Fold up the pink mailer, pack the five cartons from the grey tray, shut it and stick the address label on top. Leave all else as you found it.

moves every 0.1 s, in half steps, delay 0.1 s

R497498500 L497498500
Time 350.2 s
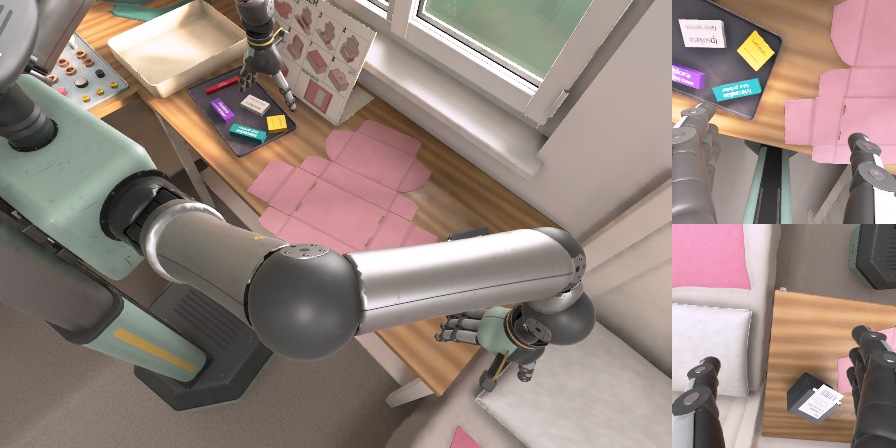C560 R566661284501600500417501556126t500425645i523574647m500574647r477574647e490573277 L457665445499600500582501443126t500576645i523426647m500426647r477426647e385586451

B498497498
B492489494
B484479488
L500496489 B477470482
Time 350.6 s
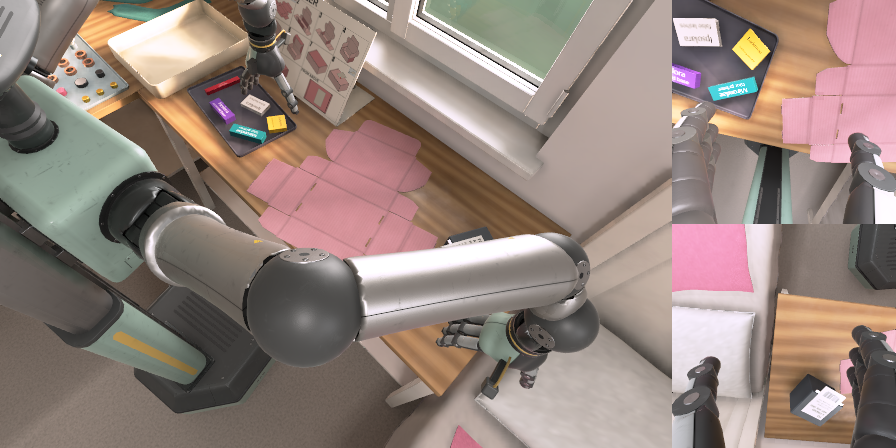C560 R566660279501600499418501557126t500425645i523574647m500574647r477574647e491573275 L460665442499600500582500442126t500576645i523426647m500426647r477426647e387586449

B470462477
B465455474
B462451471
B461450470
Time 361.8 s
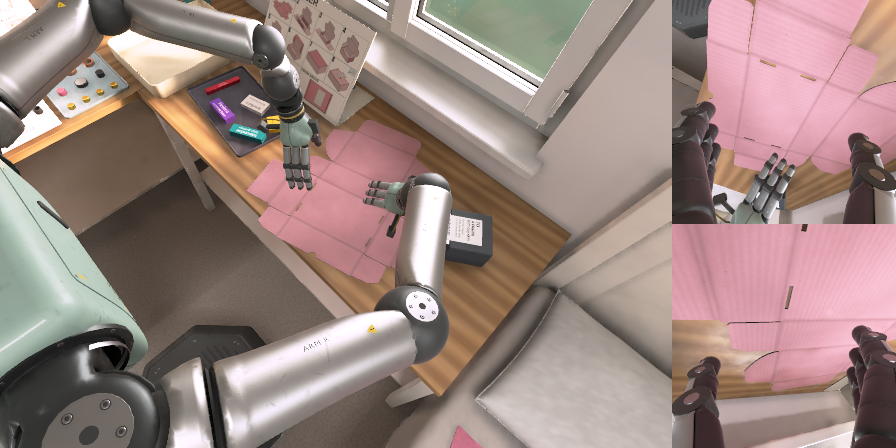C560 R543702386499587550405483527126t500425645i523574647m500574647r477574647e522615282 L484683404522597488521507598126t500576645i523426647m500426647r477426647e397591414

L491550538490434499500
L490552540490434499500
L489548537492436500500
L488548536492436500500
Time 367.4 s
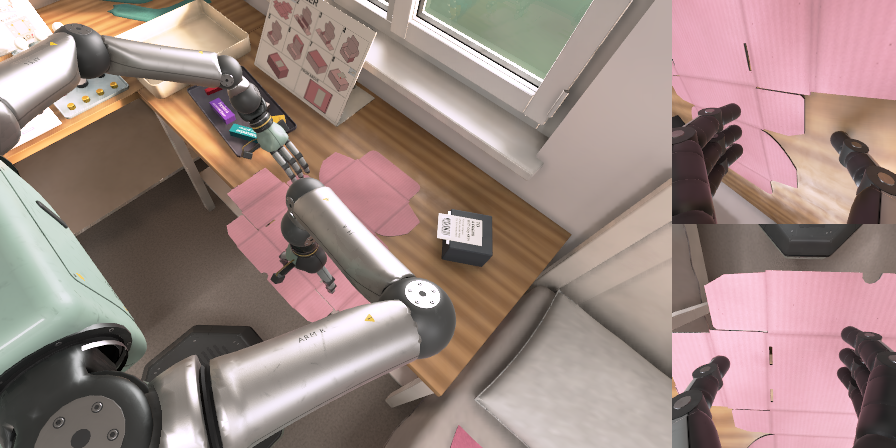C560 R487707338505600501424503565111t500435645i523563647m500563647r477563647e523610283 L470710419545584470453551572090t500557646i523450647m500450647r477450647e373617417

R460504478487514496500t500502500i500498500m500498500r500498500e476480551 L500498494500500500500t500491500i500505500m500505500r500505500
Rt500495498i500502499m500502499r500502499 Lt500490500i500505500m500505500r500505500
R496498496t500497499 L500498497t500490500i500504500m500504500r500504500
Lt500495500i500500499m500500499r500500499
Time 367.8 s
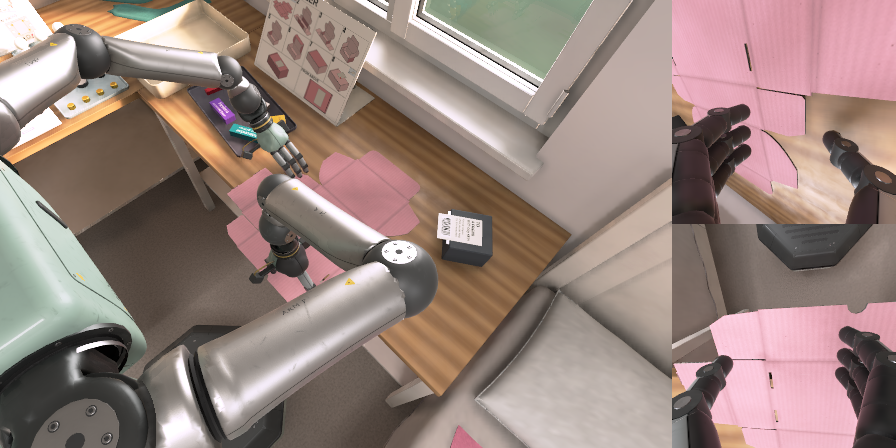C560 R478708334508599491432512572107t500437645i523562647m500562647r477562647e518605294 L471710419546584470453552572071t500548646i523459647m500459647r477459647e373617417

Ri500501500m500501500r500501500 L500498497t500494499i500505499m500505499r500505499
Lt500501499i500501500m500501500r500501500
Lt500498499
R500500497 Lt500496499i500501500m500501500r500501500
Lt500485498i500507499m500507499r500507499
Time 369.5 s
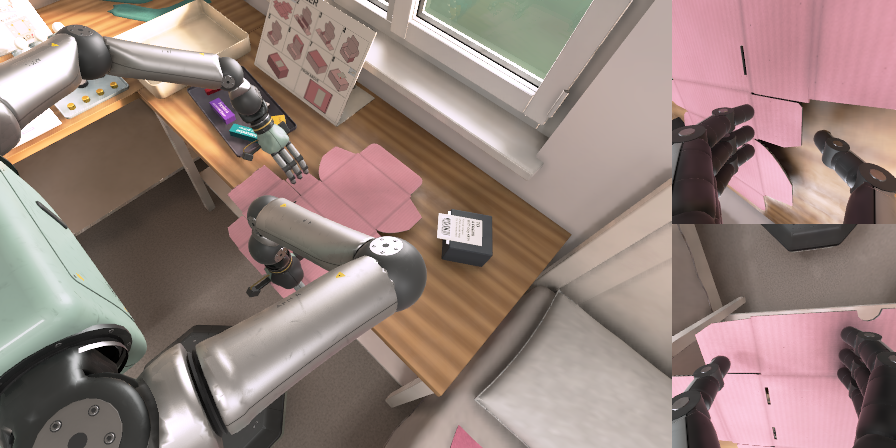C560 R478718333519598502434511574110t500435645i523563647m500563647r477563646e516609297 L471710418545584469454552572060t500540645i523462647m500462647r477462647e373617417

R497512494514498486500
R497508494508500491500 L503498494
L514498477
R500500497500500497500 L523500458
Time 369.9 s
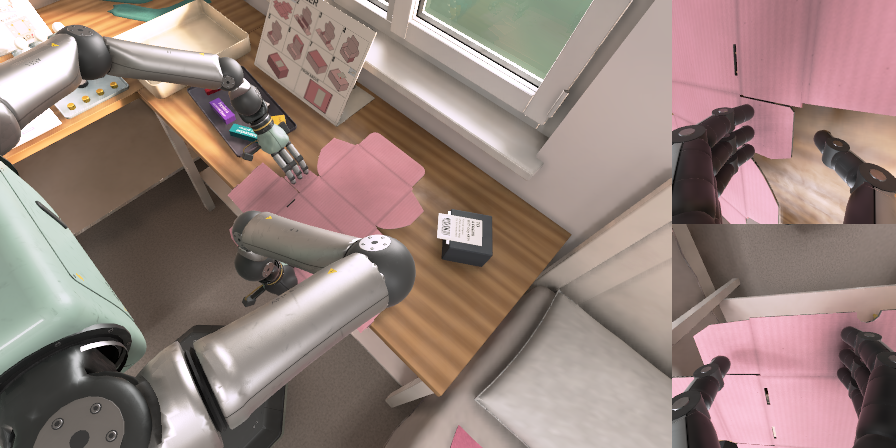C560 R477720333528595511435510575110t500435645i523563647m500563647r477563647e513612300 L471710417545584469454552572060t500540645i523462647m500462647r477462647e373618417

L526500453
R501498499499500501500 L523498458
R503492500490500510500 L515496473
R504484501481500517500
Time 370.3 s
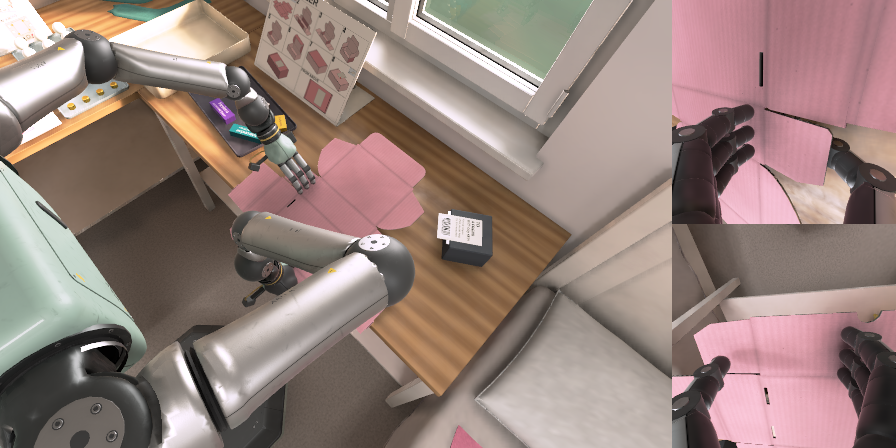C560 R477720333528595511435510575110t500435645i523563647m500563647r477563647e513612300 L476711409545584469454551572060t500540645i523462647m500462647r477462647e376619416

R506478503478500523500
R509476508478500526500e515476484
R530472526485500522500e514468488
R552470544495500517500
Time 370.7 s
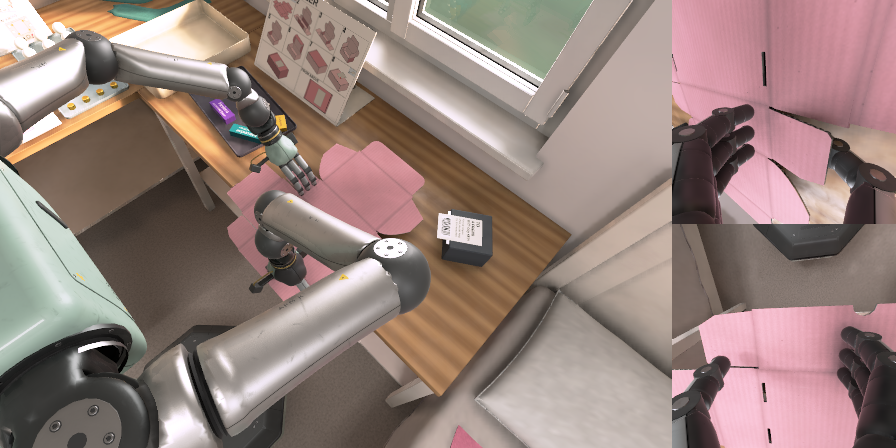C560 R479715334510599495432511573110t500435645i523563647m500563647r477563647e517608296 L477711408545584469454552572060t500540645i523462647m500462647r477462647e376619416

R563484552503500511500
R566500555507500510500 Lt500499499
R560508550509500508500e507514484
R548512540507500507500
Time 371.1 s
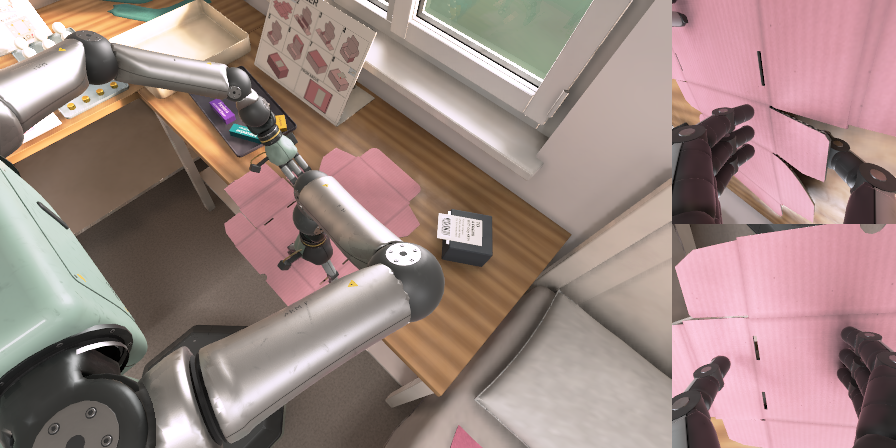C560 R492713346501600497432503573110t500435645i523563647m500563647r477563647e520604293 L477710408545584469454552572060t500540645i523462647m500462647r477462647e376620416

R527522523506500503500
R511530508
R503530500
R500526497500502500500
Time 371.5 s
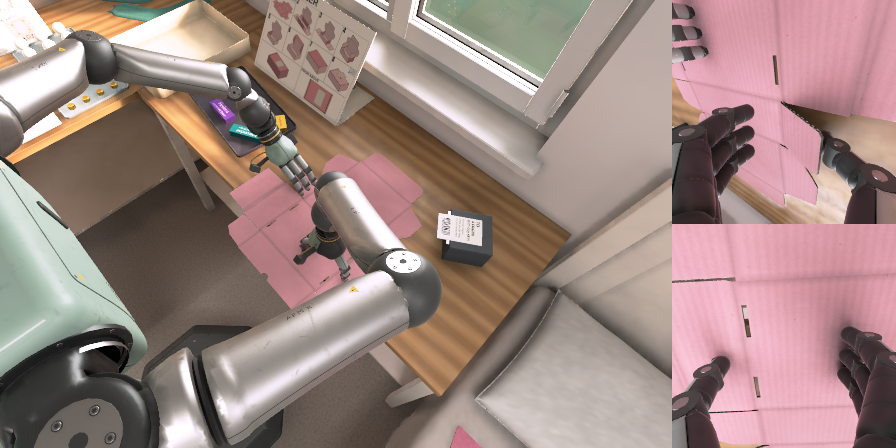C560 R498717351499600500431499573111t500435645i523563647m500563647r477563646e519608292 L477710408545584469454552572060t500540644i523462647m500462647r477462647e376620416

R501528496 Lt500500501
hold
Rt500502500
Rt500503501
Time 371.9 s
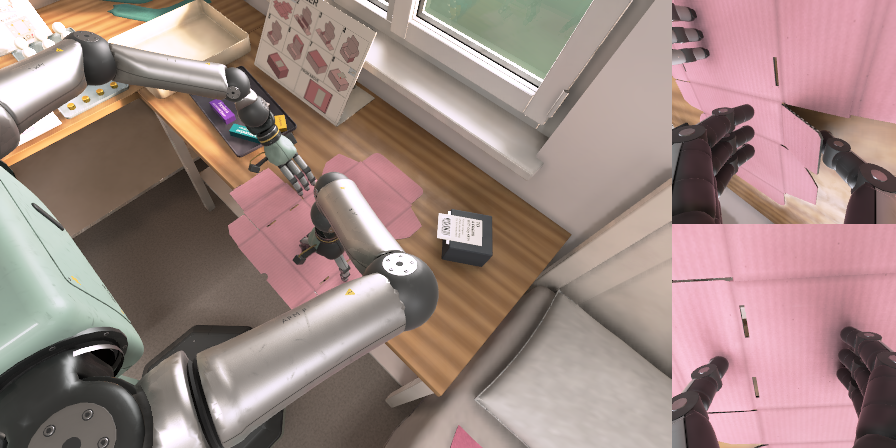C560 R497717351499600501431499573111t500434644i523563647m500562646r477563646e519608292 L476710408545584469454552572061t500541645i523462647m500462647r477462647e377620416

hold
Lt500498500
Rt500504501m500501500 L504500498
Rt500504502 L506500500
Rt500505502
Rr500500501
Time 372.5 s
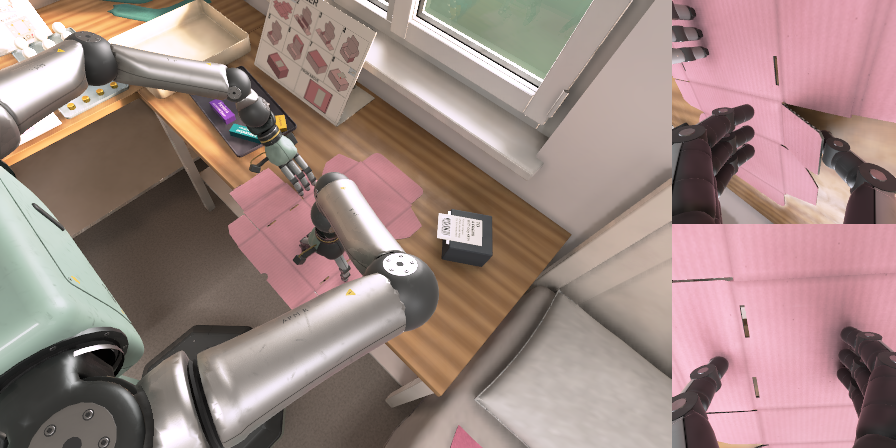C560 R497717351499600501432499573111t500434644i523563647m500563646r477563646e519608292 L477711408545584469454552572061t500540645i523462647m500462647r477462647e377620416

Rt500505502
Rm500501501 Lt500498499
Rt500506502 L504496496500496508500t500500499i500504500m500504500r500504500
L508492489502490521500i500507500m500507500r500507500
L515486481508490530500t500501500i500510499m500510499r500510499
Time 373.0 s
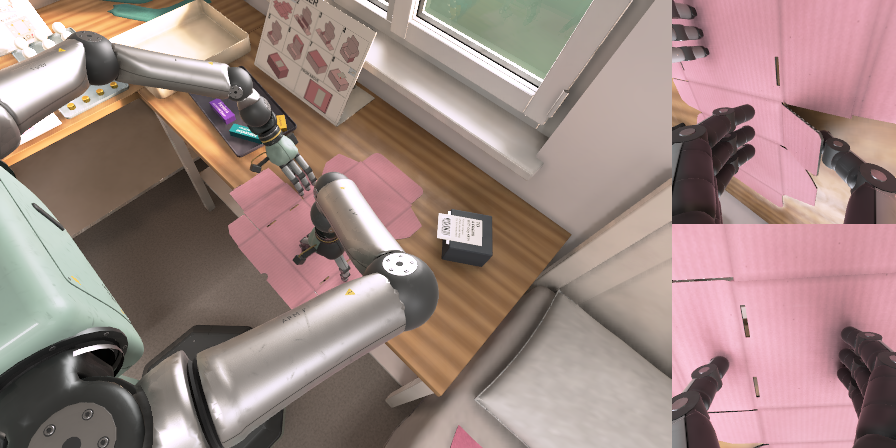C560 R498717351499600501432499573111t500434645i523563647m500563647r477563647e519608292 L477710407542586470450549571059t500540645i523464647m500464647r477464647e378619416

Rt500506502 L518484478518492531500t500496500i500501499m500501499r500501499e571466490
L521484478523496528500t500485499i500503499m500503499r500503499
Rt500507502 L524486475526498528500t500474494i500508498m500508498r500508498
L525492477529496528500t500468490i500513497m500513497r500513497
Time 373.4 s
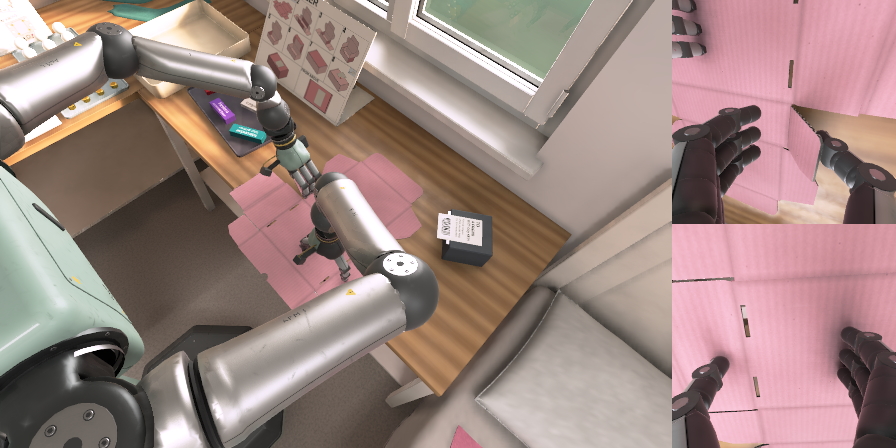C560 R498717351500600501432499573111t500434645i523563647m500563647r477563647e519608292 L480707403524596484438528573047t500534644i523470646m500470646r477470646e392614414

L525496477529496528500t500476491r500511497
L512500487525496529500t500480493i500514497m500514497r500514497
L496504504518494534500t500516508i500495503m500495503r500495503
Rt500507502 L489504512512494528500t500524510e564484453
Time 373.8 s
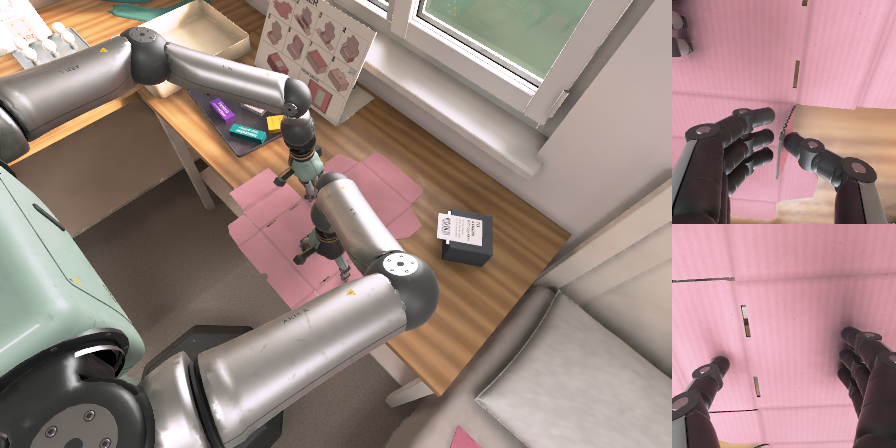C560 R498717351500600501432499573111t500435645i523563647m500564647r477564647e519608292 L483707401504600502433501574005t500507636i523484643m500484643r477485643e411610406

L495500509t500528509e535486475
Rm500499500r500498501 Lt500520504
Lt500507501
Lt500496499
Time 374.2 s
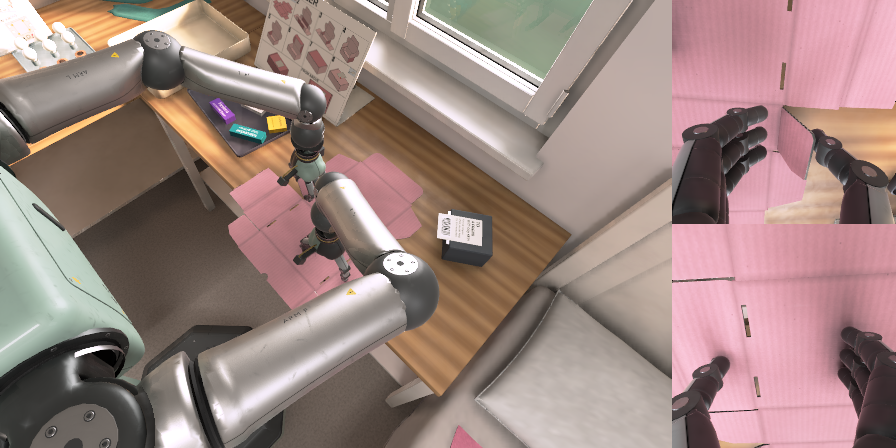C560 R498717351500600501432499573111t500435645i523563647m500564647r477564647e519608292 L482707402495600506432492573043t500535647i523475647m500475647r477475647e419607400

Lt500492498
Rt500508502 Lt500492498
L500502500t500493498
Rr500497501
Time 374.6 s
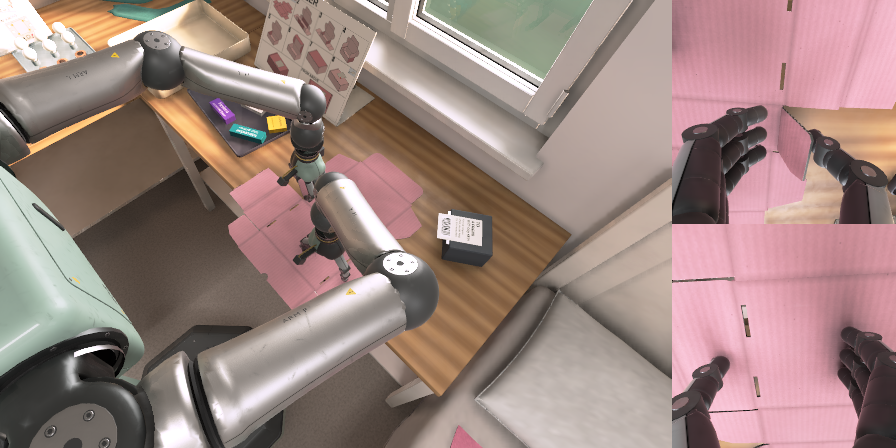C560 R498717351500600501432499573111t500435645i523563647m500564647r477564647e519608292 L482707402495600506432492573037t500529645i523475647m500475647r477475647e419607400

Rm500498500 Lt500496499
hold
hold
hold
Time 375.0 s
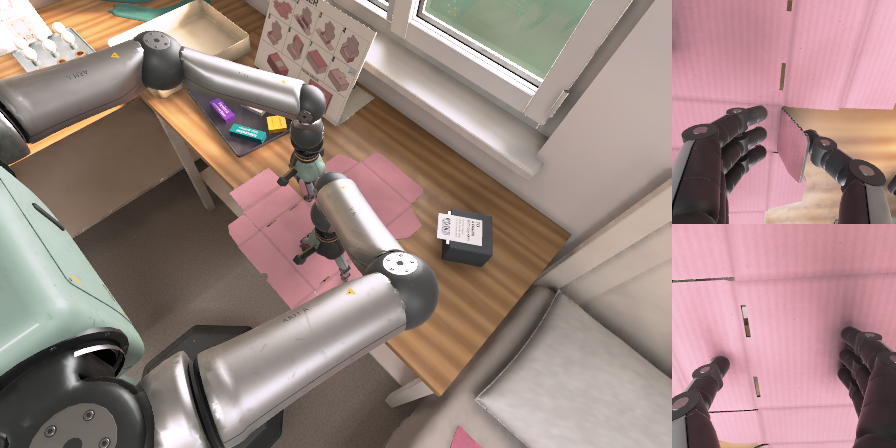C560 R498717351500600501432499573111t500435645i523563646m500563646r477564646e519608292 L481707402495600506432492573033t500526644i523475647m500475647r477475647e419608400

Rr500496501 L506500497500502500500
L511500494500506500500
Rt500509502 Lt500499500
Rt500509501 Lt500500501
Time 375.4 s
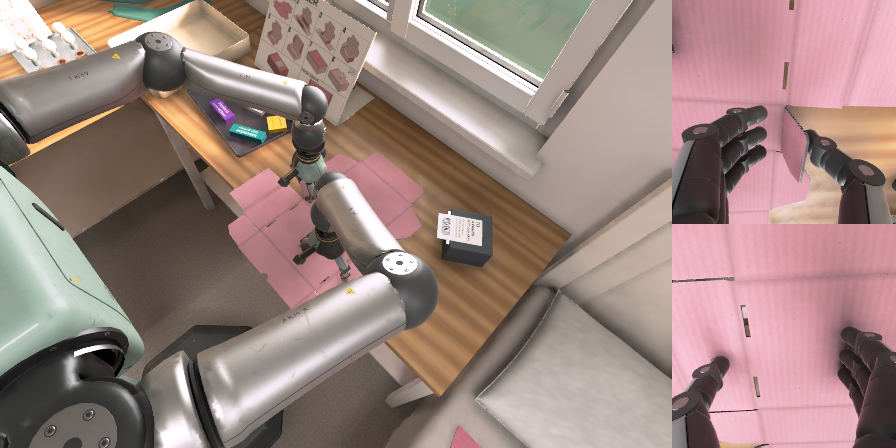C560 R498717351500600500432499573111t500435645i523563646m500563646r477564646e519608292 L482707402495600506433492574033t500526644i523475647m500475647r477475647e420608399

Rm500498501
Lt500501500
Rt500509502
Rr500495501 Li500487500m500509501r500487500
